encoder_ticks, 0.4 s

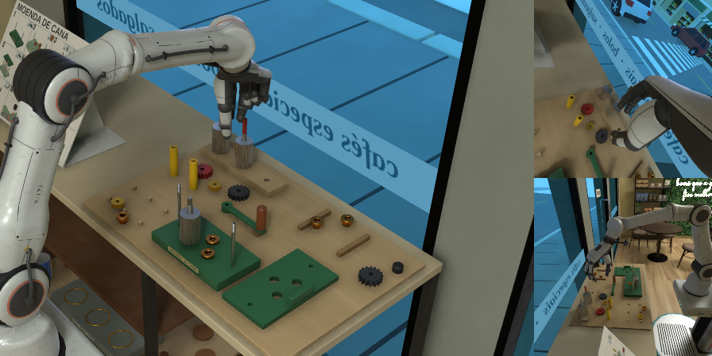R joints -5 16 86 9 55 -56, 698 146 208, -2 0 -100, 82 58 -1, 57, tips 21 27 177, 34 106 179, 9 106 178, -14 57 94, -30 55 84. Torso joints 506. Base. Camera -379 -1063 1176, 58 58 -57, 73 -68 5
1987,2234,3032,2154,2677,1411,57,21,27,177,34,106,179,9,106,178,-14,57,94,-30,55,84,506,0,0,2048

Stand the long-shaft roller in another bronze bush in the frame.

1951,2398,2847,2129,2675,1462,57,21,27,177,34,106,179,9,106,178,-14,57,93,-30,55,84,506,0,0,2048
